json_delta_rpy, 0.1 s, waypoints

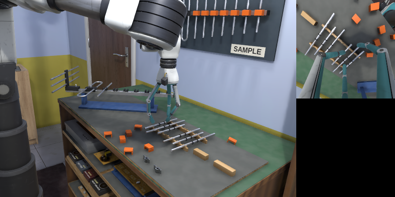R 504 -266 84, 0 0 -100, -18 98 0, 62, tips 0 -7 200, 47 23 200, -47 23 200. Base. Camera -85 -903 453, 59 75 -32, 79 -61 2

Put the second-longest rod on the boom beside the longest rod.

{"arm": {"position": {"x": 10.3, "y": -106.6, "z": -18.0}, "rotation": {"roll": -0.4, "pitch": -0.2, "yaw": -5.5}, "thumb": {"thumb_x": 0.0, "thumb_y": -0.2, "thumb_z": 0.2}, "index": {"index_x": -0.3, "index_y": -0.3, "index_z": 0.0}, "middle": {"middle_x": 1.1, "middle_y": -0.2, "middle_z": 0.0}}, "base": {"forward": 0.0, "left": -0.2, "turn_left": 0.0}}
